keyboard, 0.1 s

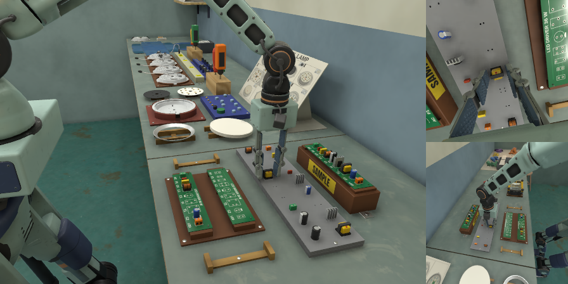R 143 425 703, 0 100 0, -97 0 -25, 37. Base. Camera 467, 0 45 90, 100 0 0

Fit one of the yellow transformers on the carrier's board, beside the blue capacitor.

> x21
